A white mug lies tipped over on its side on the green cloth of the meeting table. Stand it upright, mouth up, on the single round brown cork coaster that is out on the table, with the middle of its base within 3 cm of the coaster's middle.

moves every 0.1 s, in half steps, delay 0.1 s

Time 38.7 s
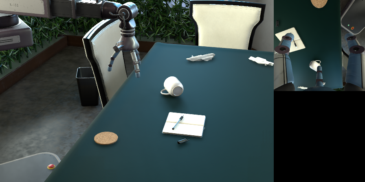C525 R489660658500600500451500587142t500418647i571541647m429541647e466599667

hold
R507500505498504501500t500506500i495497500m505497500
R516500513494512502500t500512500i490494500m510494500
R535498528487528503500t500511500i490494500m510494500
R559496548477546503500t500509499i491495499m509495499
R581494569467564501500t500506500i491495500m509495500
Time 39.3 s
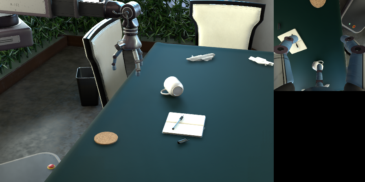C525 R494660662498600493464505593122t500431647i560534647m441534647e471599674

R597490589459574494500t500505500i490495500m510495500
R602484603458578485500t500506500i490494500m510494500
R600478609456578477500t500507500i490494500m510494500
R595474613458574470500t500508500i490494500m510494500
R591470617460568463500t500508500i491495500m509495500
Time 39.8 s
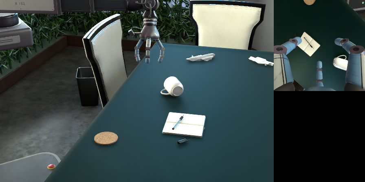C525 R515656682496593464521536591093t500441647i545526647m455526647e492599706

R585470622463562457500t500508500i496498500m504498500
R578468627468558454500t500508500i497498500m503498500
R571466628472554448500t500509500i498499500m502499500
R567464628475550446500t500501500i494496499m506496499
R561462631478546443500t500509498i483490496m517490496
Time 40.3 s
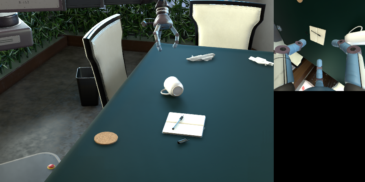C525 R532649709506581442569539562076t500452647i539522647m461522647e504599741

R555462633481542441500t500501500i499499500m501499500
R549460635484538438500t500503500i504503501m496503501
R543460637487534439500t500499501i509505502
R536460632491530441500
R529464620493524447500m498501500
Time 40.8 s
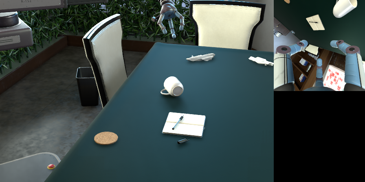C525 R544640738521567429593508535073t500455647i538522647m462522647e507599774

R522470595495518455500
R512480567498512468500
R507488541498508481500
hold
hold
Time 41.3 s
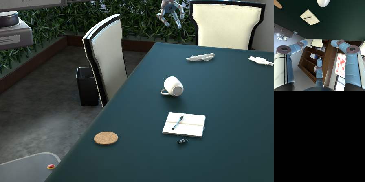C525 R547635752528560425596487526074t500455647i539522647m461523647e506599788

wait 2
R500504500
R500512500e499512498
R500520500e499522498
R500532500e499532498
R500542500e499542498
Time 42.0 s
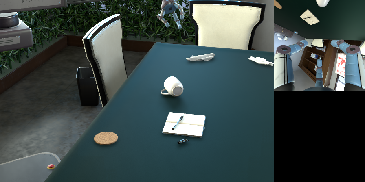C525 R547637752529559425596487526074t500455647i539522647m461523647e506602789

R500554500e499550496
R500564500e499554496
R500568500e501556494
R502568499499500498500e501556494
R500564500e499556496
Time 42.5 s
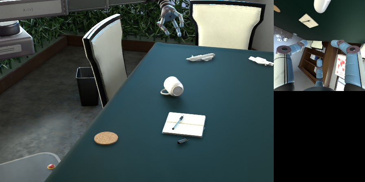C525 R547649752528560426596487526074t500455647i539522647m461523647e506613788

R500564500e499556498
R500562500e499556498
R500562500e499556498
R500562500e499556498
R500562500e499556498
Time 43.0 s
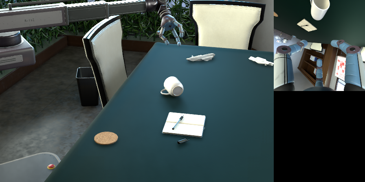C525 R547662752528561426596486526074t500455647i539522647m461523647e506626788

R500562500e499556498
R500560500e499556498
R500564500e499556498
R500562500e499556498
R500564500e500556497
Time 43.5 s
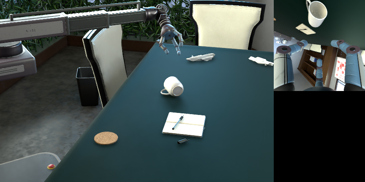C525 R547675752528561426596486526074t500455647i539522647m461523647e506638788

R500562500e499556498
R500564500e499556498
R500562500e499556498
R500562500e499556498
R500560500e500556500
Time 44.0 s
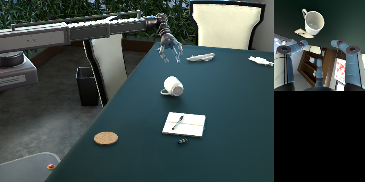C525 R547687752528561426596486526074t500455647i539522647m461523647e506651788

R500558500e498556501
R500552500e497556502
R500544500e498548504
R500530500e498534501
R500516500e498518501
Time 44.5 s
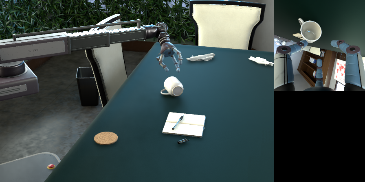C525 R547698752529559425596486526074t500455647i539522647m461523647e506662788

hold
hold
hold
Rt500484500
Rt500489501
Rt500480499
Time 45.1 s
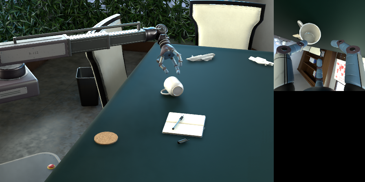C525 R547699752529559425596486526079t500447647i539522647m461523647e506663788

Rt500476495
Rt500476494
Rt500479494
Rt500486496
Rt500490497
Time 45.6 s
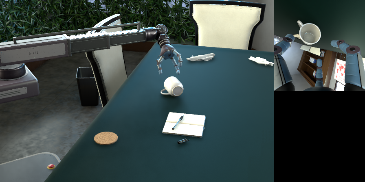C525 R547699752529559425596486526100t500416641i539522647m461523647e506663788

Rt500491497
Rt500491497
Rt500492497
Rt500492496
Rt500492495
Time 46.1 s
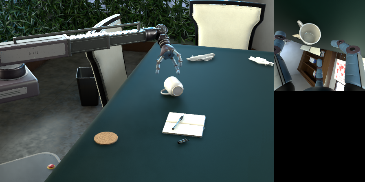C525 R547699752529559425596486526110t500401637i539522647m461523647e506663788

R502502499t500492495
R503508490504498502500t500493496
R505514478510498503500t500494496
R510522458514498504500t500493494
R513528443518498506500t500494494
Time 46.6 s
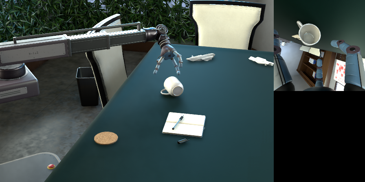C525 R547701750529562427596486526117t500390630i539522647m461523647e507663784

R516532433519498508500t500496496
R515532432521498507500t500499499
R514532438522498508500t500502501
R511532443522496508500t500501501
R509530454522496508500t500501501
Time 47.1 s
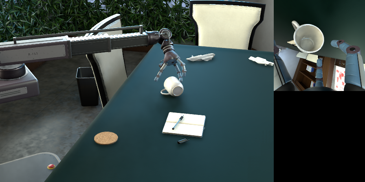C525 R550708737526573437596488526120t500386626i539522647m461523647e511663766

R507524461518498506500t500502501
R506516472512498506500t500501501
R503510482508500504500t500501500
R501506492t500502501
Rt500502501
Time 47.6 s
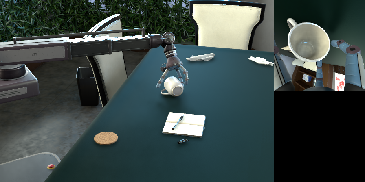C525 R552713730524581446596489526119t500388627i539522647m461523647e513663757

hold
hold
Rt500519514i490494501m510494501
Rt500522516i493496503m507496503
Rt500522515i493496503m507496503
Rt500524511i492496502m507496502
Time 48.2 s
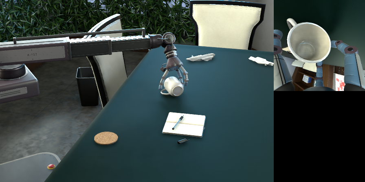C525 R552713730524581446596489526097t500407641i533519649m467519649e513663757

Rt500524509i490494500m510494500
Rt500525507i489494499m511494499
Rt500528505i488493498m511493499
Rt500529504i488491498m511490498
Rt500529503i490489497
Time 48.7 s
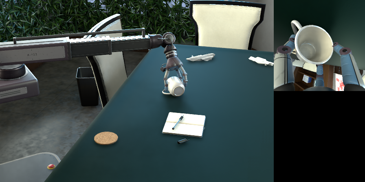C525 R552713730523581446596489526075t500431651i526520651m473520651e513663757

Rt500529502i491486497m510487497
Rt500529501i493485497
Rt500529501m509486497
hold
R500500500
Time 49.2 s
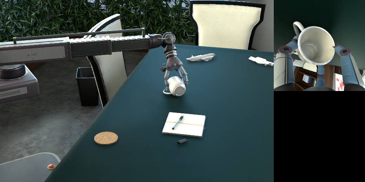C525 R552713730523581446596489526075t500436651i526524651m474524652e513663757

R500492500e499490496
R500474500e499472496
R500454500e499456498
R499440498e498446501
R500436500e497444502
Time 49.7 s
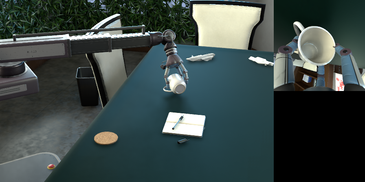C525 R552707730524581446596489526074t500436651i527524651m475525652e513657757

R500442500e500444500
R500456500e500456497
hold
hold
hold
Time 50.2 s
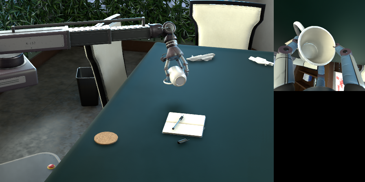C525 R552698730524581446596489526074t500436651i526524651m475525651e513649757

R493498491499502496500
R484494480498504491500
R466488458499510480500
R451482439499516470500
R434474420500520459500
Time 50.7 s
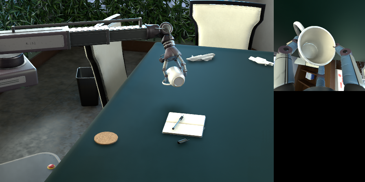C525 R547697724529578445596479521074t500436651i526524651m475525651e505649752

R425470406503524452500
R419468398507524448500
R418468397512522447500
R419468396516520446500
R419468396520520445500
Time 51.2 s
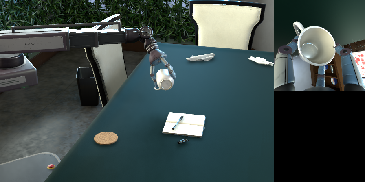C525 R531690702547567443583444503074t500436651i526524651m475525651e477649734

R418472394526518446500
R416474395530516448500
R415476394534514453500
R417480392538514454500
R418484391543514458500
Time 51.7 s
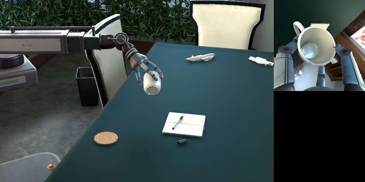C525 R513685679565558451555420477074t500436651i526524651m475525651e449649711

R418488391546514461500
R418490391548514464500
R415494391552512469500
R417498390554512472500
R418502391557512478500
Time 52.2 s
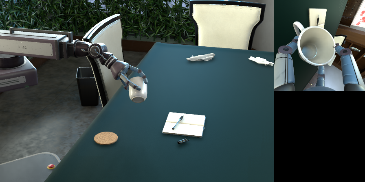C525 R496683656576556466530424443074t500436651i526524651m475525651e426649685

R421506392557514482500
R420510393560514488500
R420512393561514493500
R421514392560514495500
R422516393560516498500
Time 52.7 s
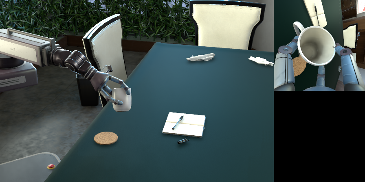C525 R478685632578560484517455412074t500436651i526524651m475525651e411648658

R424518395558516502500
R432518408551514506500
R443514422542512508500
R460510447529510508500
R474508464519508505500
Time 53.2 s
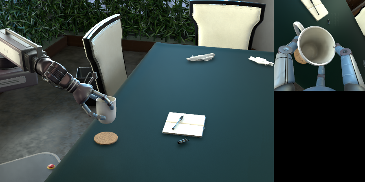C525 R464689614576565499508489401074t500436651i526524651m475525651e403649634

R486504483
hold
R499500498501500502500
hold
hold
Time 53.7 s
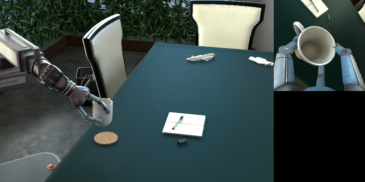C525 R462689611575566500506494400074t500436651i526524651m475525651e402648632

R498502501
R498510501e497512500
R498524501e497528500
R500544500e502542499
R500560500e503552498
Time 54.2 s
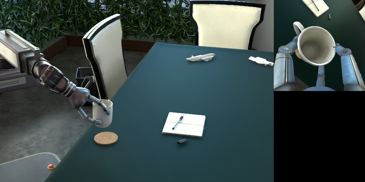C525 R462693612575567500506494400074t500436651i526524651m475525651e402652632

R500566500e506556498
R500566500e503556498
R500562500e502556499
R500554500e499556498
R500542500e494550499
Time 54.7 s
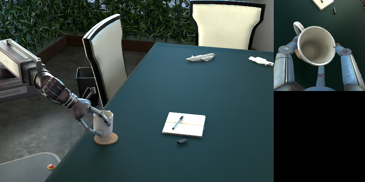C525 R462706612574567500506494400074t500436651i526524651m475525651e402664632

Re494532499
hold
hold
hold
Rt500487496i512507500m488507500
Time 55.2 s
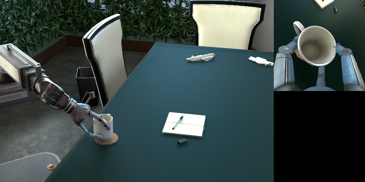C525 R462708612575566502506495400074t500437651i527524651m476525651e402668631

Rt500482496i517510501m483510501
Rt500479494i517510501m483510501
R501502502t500478491i518509499m484507499
Rt500480490i516505497m491499497
Rt500485492i512501497m490497497
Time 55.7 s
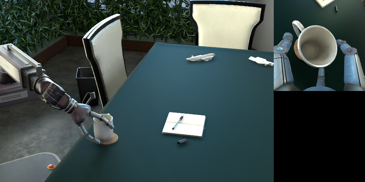C525 R463709612575566501506494400123t500408642i550536651m456535651e402668632

Rt500490495i510500497m491498497
Rt500493496i507500497m495498497
Rt500493495m498498497
Rt500496497m501497498
Rt500499499
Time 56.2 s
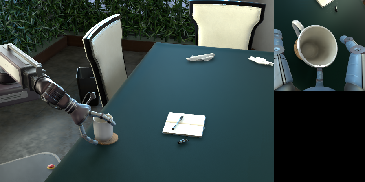C525 R462709612575567501506494400140t500395634i560536647m450530647e402668632

Rt500502500i501500499
Rt500502501
Rt500502501
R494500499
R489500499
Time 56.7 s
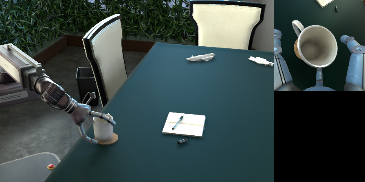C525 R462709612575567501506494400139t500397635i561536647m450529647e402668632

R475498494500500497500t500501500
R459494487501500494500
R438488486500500490500
R418478491500500487500
R405470496501500482500
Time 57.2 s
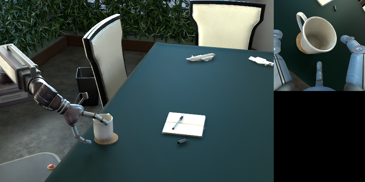C525 R452707610578563501506494400138t500398635i561536647m450529647e392668631

R399464499501500479500
R398464500501500479500
R398466500499500480500
R410474500499500486500
R430484499
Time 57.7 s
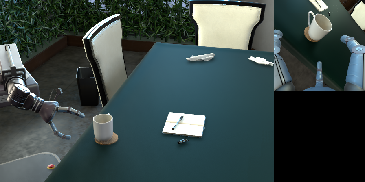C525 R431699609586551501505493400138t500398635i561536647m450529647e369668633

R458494498500500497500
R479498499
hold
R500500500500500500500
hold
